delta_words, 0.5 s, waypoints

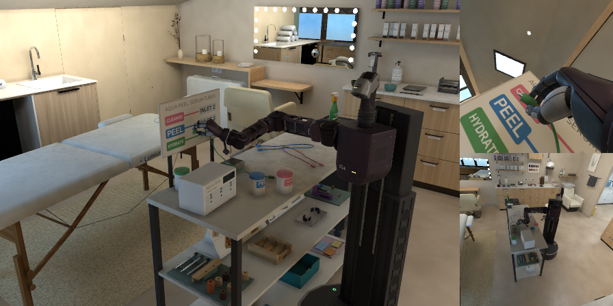R -153 565 1783, -93 20 30, -30 -90 -31, 8, tips 14 31 103, 20 52 105, 5 50 104, -9 36 47, -18 35 43. Base. Camera 1713, 0 35 94, 100 0 0

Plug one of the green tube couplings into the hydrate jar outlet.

R left 36 down 16 tipaway 33 ccw 18 tipleft 7 close 8t501516493i498490496m500493497r500500500l501499500 B500500500
